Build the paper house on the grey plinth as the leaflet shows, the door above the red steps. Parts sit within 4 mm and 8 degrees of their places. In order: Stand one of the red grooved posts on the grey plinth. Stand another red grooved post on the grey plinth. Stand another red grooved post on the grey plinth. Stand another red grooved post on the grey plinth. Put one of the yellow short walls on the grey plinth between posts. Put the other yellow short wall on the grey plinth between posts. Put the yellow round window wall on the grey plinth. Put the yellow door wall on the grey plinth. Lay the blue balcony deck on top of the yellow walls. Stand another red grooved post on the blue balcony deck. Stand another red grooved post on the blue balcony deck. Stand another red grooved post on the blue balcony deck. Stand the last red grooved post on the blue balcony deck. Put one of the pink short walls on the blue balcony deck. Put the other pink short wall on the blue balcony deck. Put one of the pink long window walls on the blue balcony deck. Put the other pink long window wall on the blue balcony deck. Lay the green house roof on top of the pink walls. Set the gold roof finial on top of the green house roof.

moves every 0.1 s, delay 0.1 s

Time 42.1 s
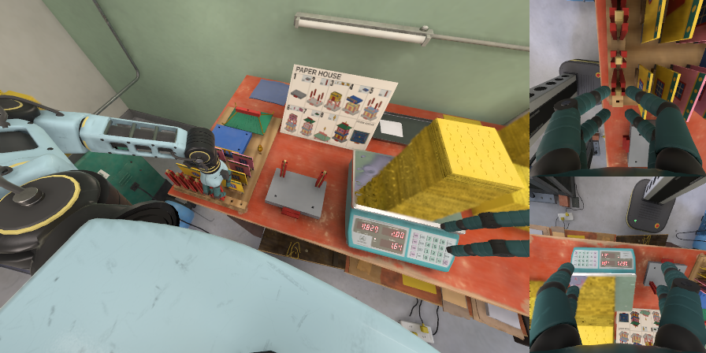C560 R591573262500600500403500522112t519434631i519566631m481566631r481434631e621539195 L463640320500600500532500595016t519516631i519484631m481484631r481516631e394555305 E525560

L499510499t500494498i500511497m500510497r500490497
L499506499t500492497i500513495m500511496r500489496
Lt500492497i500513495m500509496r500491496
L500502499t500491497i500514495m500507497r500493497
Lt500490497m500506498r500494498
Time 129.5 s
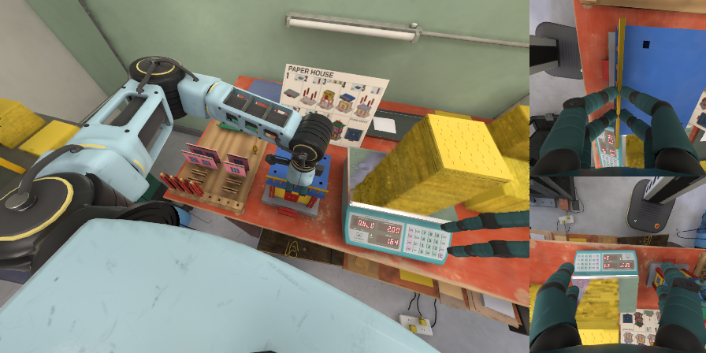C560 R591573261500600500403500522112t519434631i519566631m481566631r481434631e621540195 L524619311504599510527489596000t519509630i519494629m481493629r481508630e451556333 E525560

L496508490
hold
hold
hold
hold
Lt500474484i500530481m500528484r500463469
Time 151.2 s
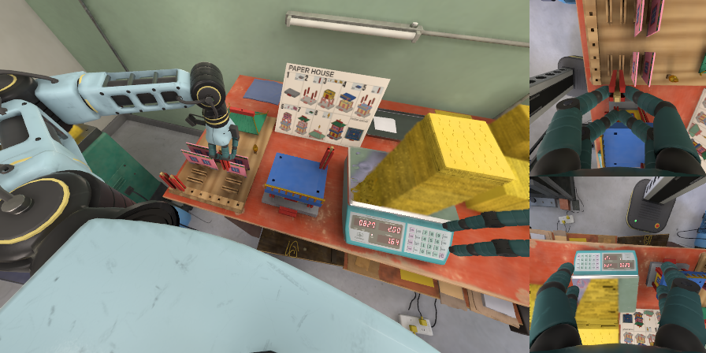C560 R591572262500600500403500522112t519434631i519566631m481566631r481434631e621539195 L478609337499600500528500596013t519514631i519484631m481496628r481507628e407550318 E525560

L570480512t500487495m500510495r500490495
L570482512
L568484512
L563487511
L557489510
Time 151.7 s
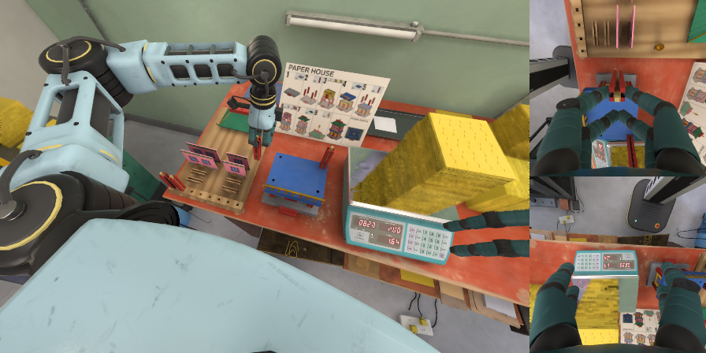C560 R591571261500600500403500522112t519434631i519566631m481566631r481434631e621539195 L505601342499600499528501596013t519514631i519484631m481496628r481507628e432546331 E525560

L548493509
L538498507
L524505505
L512510502i500521490m500509495
L503509501
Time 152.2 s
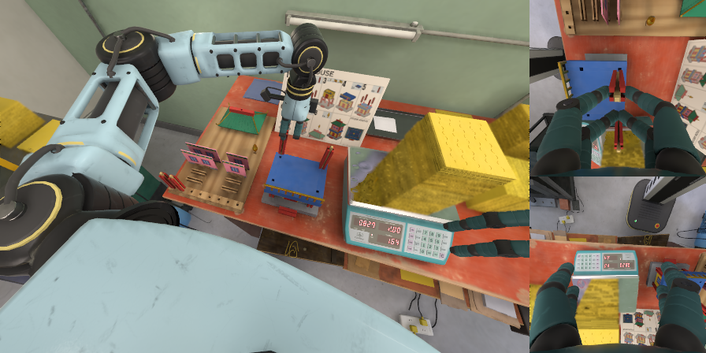C560 R591571261500600500403500522112t519434631i519566631m481566631r481434631e621539195 L522600345499600500528501596013t519514631i519484631m481496628r481507628e447546333 E525560

hold
hold
hold
hold
hold
hold
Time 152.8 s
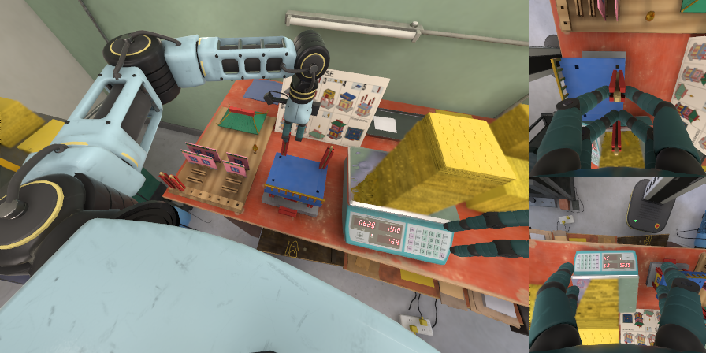C560 R591571261500600500403500522112t519434631i519566631m481566631r481434631e621539195 L522602345500600500528500596014t519514631i519484631m481496628r481507628e447547333 E525560

L498500500
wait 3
L498500499
L497501499
L495502500
L494503500
L494504501499501500500
L494504501
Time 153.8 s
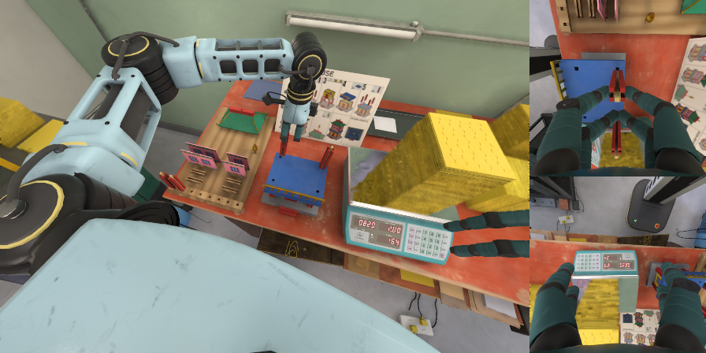C560 R591571261500600500403500522112t519434631i519566631m481566631r481434631e621539195 L521603346500600500528500596014t519514631i519484631m481496628r481507628e446547333 E525560

L494505501
L495505500
L496506500
L497506499
L498506499
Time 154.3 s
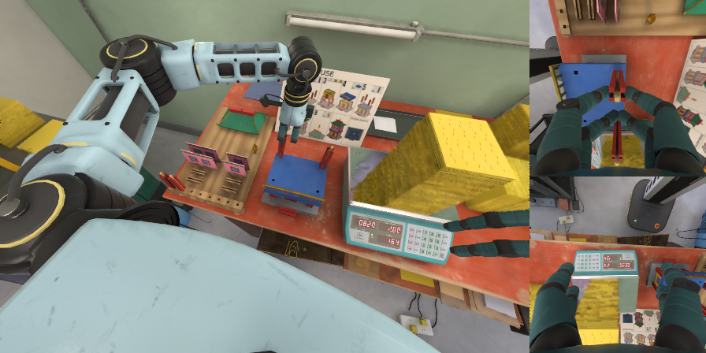C560 R591571261500600500403500522112t519434631i519566631m481566631r481434631e621539195 L520605346500600499529501596014t519514631i519484631m481496628r481507628e444548333 E525560

L499506499
L499506500
L499506500
L499506499
L499504499
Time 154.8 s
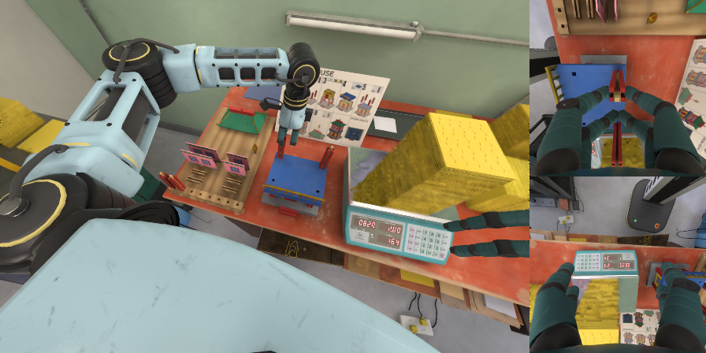C560 R591571261500600500403500522112t519434631i519566631m481566631r481434631e621539195 L520608346500600499529501596014t519514631i519484631m481496628r481507628e444549333 E525560

hold
L499502499
hold
L499500500i500522490m500510495
hold
hold
L499500499
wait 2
Lt500488495i500521490
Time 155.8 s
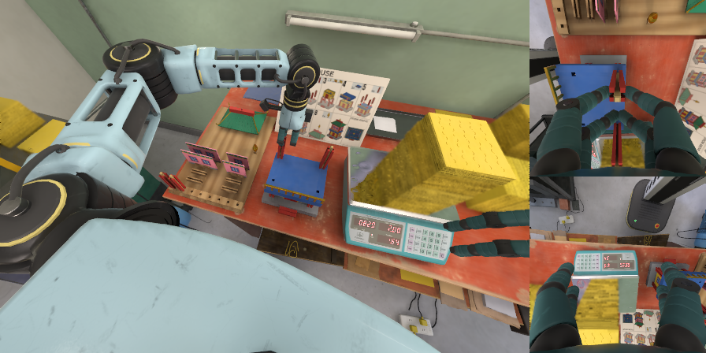C560 R591571261500600500403500522112t519434631i519566631m481566631r481434631e621539195 L520608346500600499529501596014t519515631i519484631m481495628r481507628e445549333 E525560

Lt500494498i500511496m500505498r500495498
Lt500501500i500499500m500499500r500501500
Lt500502500i500497500m500498500r500502500
Lt500504500i500496500m500496500r500504500
Lt500511500i500489500m500485501r500513501
L499499499m500483502r500514502
Lt500507500i500494500m500485502r500513502
Lt500502500m500491502
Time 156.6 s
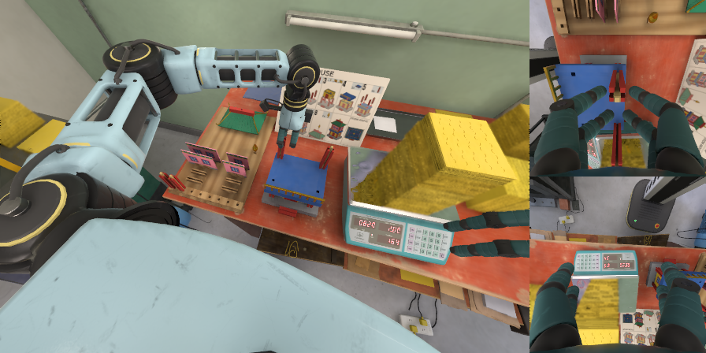C560 R591571261500600500403500522112t519434631i519566631m481566631r481434631e621539195 L520608346500600499529501596035t519525631i519474631m481481630r481519630e444550333 E525560

Lm500495501r500505501
hold
L498494500
L498487500
L496475499m500499500
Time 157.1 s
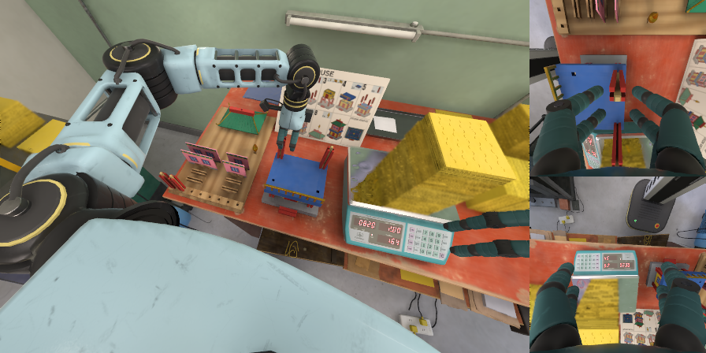C560 R591571261500600500403500522112t519434631i519566631m481566631r481434631e621539195 L520608346500600499529501596037t519526631i519473631m481475631r481525631e444549333 E525560

L492465498
L478466495
L460474492
L444490490
L434505489
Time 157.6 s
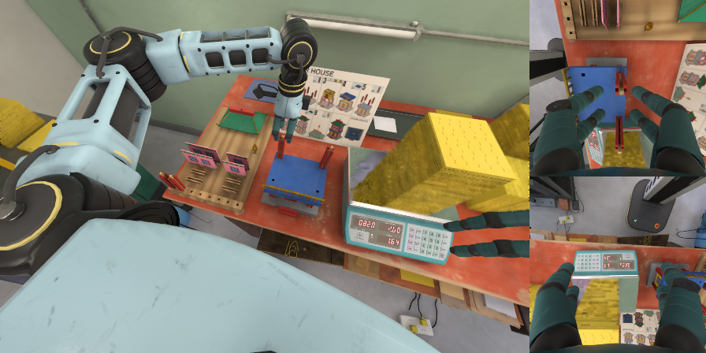C560 R591572261500600500403500522112t519434631i519566631m481566631r481434631e621539195 L512596345500600500529500596037t519526631i519473631m481474631r481526631e434545331 E525560

L430516488
L430522488
L430524487
L430525487
L430525486
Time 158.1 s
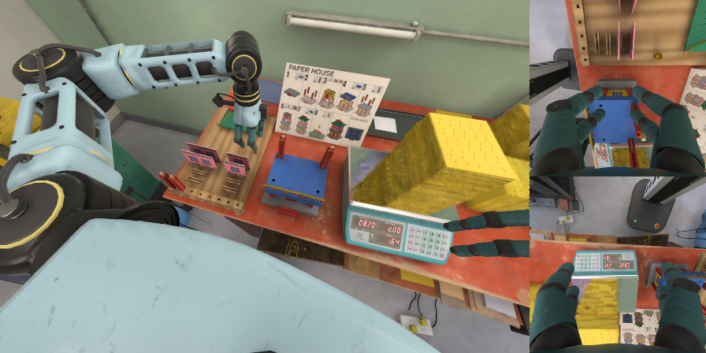C560 R591571261500600500403500522112t519434631i519566631m481566631r481434631e621539195 L486603341501600500529500596037t519526631i519473631m481474631r481526631e409549320 E525560

L429525486
L429525486
L430524487
L430524487500499500500
L431524487
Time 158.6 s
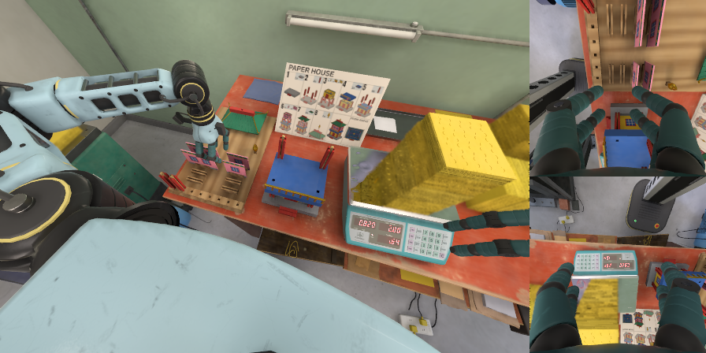C560 R591571262500600500403500522112t519434631i519566631m481566631r481434631e622539195 L458613336501600500529500596037t519526631i519473631m481474631r481526631e389551297 E525560

L431524487e475498438
L433523487e481497441
L437523488e487497448
L444522489e491497457
L455524491
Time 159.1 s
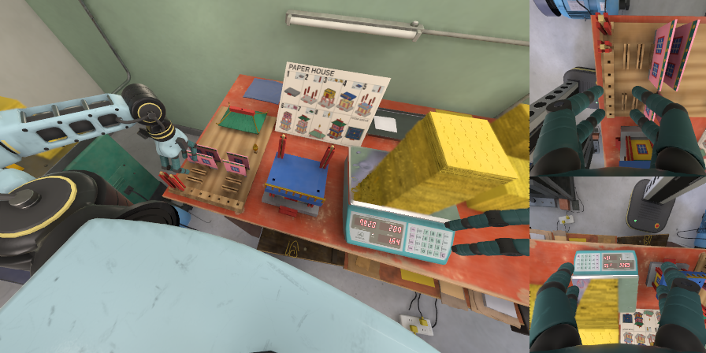C560 R591571262500600500403500522112t519434631i519566631m481566631r481434631e622538195 L432622332501600500528500596037t519526631i519473631m481474631r481526631e382549275 E525560

L469527493
L482527495
L491523498
L497516499
L499509499
